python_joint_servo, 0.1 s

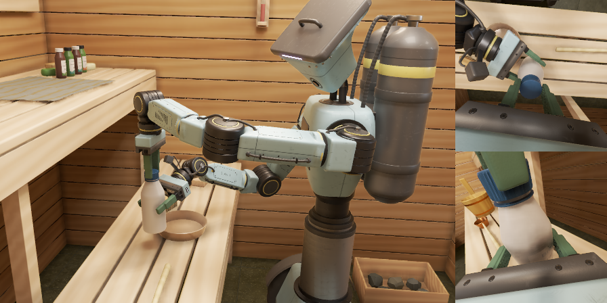R joints 30 -1 -29 87 -137 48 -26, 565 84 149, 55 76 -34, 80 -59 -2, 72. L joints 95 12 -84 59 -89 99 -144, 558 78 258, -1 -1 -100, 20 98 -1, 41. Torso joints 45. Camera 296 1260 707, 3 -95 -30, -100 -4 3
right.servo_j([0.523, -0.020, -0.504, 1.513, -2.396, 0.840, -0.462])
right.gripper.move(0.072)
left.servo_j([1.652, 0.206, -1.464, 1.030, -1.553, 1.722, -2.515])
left.gripper.move(0.041)
torso.move(0.045)

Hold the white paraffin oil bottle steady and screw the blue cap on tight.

right.servo_j([0.535, -0.010, -0.510, 1.508, -2.353, 0.846, -0.495])
right.gripper.move(0.068)
left.servo_j([1.650, 0.206, -1.465, 1.032, -1.555, 1.720, -2.539])
left.gripper.move(0.038)
